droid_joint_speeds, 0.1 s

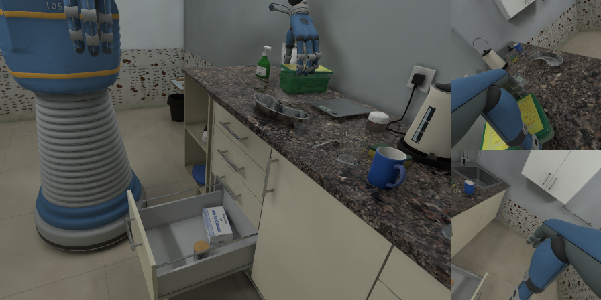R joints 125 0 61 92 86 61 -86, 678 137 1132, 0 0 -100, 100 0 0, 154, tips 26 -17 196, 37 167 199, 7 168 200, -22 168 194. L joints 120 45 -64 68 -96 74 59, 420 949 978, 1 0 -100, -99 17 -1, 130, tips 26 3 198, 37 -152 200, 7 -153 200, -22 -153 194. Torso joints 329. Camera 1527 112 1264, -79 37 -48, 39 92 7

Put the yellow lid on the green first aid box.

[0.00, 0.00, 0.00, 0.01, 0.00, 0.00, 0.00, 0.00, 0.000, 0.000, 0.000, 0.000, 0.000, 0.000, 0.000, 0.000, 0.000, 0.000, 0.000, 0.000, -0.08, 0.06, 0.05, -0.09, -0.01, 0.01, 0.14, 0.25, 0.000, 0.000, 0.000, 0.000, 0.000, 0.000, 0.000, 0.000, 0.000, 0.000, 0.000, 0.000, 0.000]
